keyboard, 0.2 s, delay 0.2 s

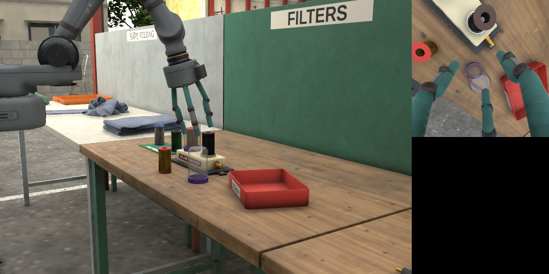R -27 208 1279, 25 97 6, 82 -24 52, 78. Camera 357, 0 18 98, 100 0 0

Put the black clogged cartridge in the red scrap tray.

> a2 r5 w22 i9 e18 l3
